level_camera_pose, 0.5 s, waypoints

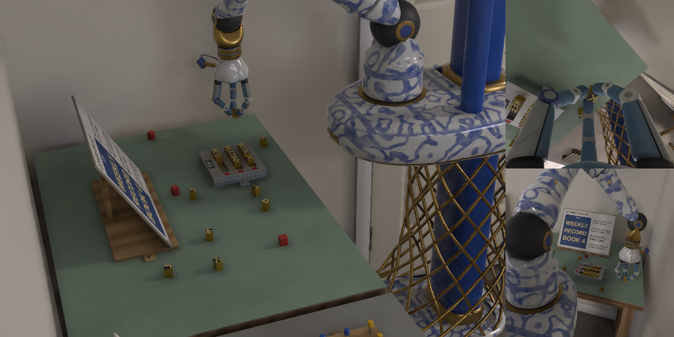R -91 919 1915, 1 100 0, 88 -1 47, 12, tips 0 -12 144, 14 5 145, -15 6 145. Base. Camera 990, -2 50 87, 100 5 0
R477730729501600500588499547012t500500500i500500500m500500500 B500500500

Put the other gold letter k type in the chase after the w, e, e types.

R473728703510599504535492593000t500498500i496500499m504500499
